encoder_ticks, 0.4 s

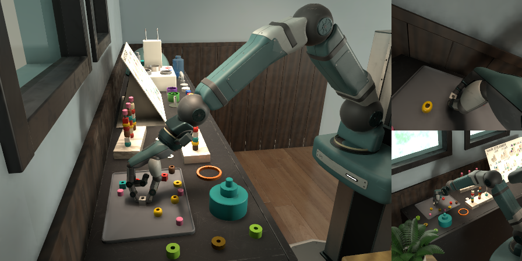R joints -3 35 91 12 31, 729 61 22, 12 32 -94, 93 -37 0, 3, tips 15 34 124, 16 60 125, 7 44 71. Torso joints 477. Base. Camera 802 690 454, -28 -88 -39, -95 31 0
2018,2450,3088,2186,2402,3,15,34,124,16,60,125,7,44,71,477,0,0,2048

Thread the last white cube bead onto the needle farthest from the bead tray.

2036,2389,3116,2214,2400,0,16,44,121,17,51,121,7,44,67,477,0,0,2048
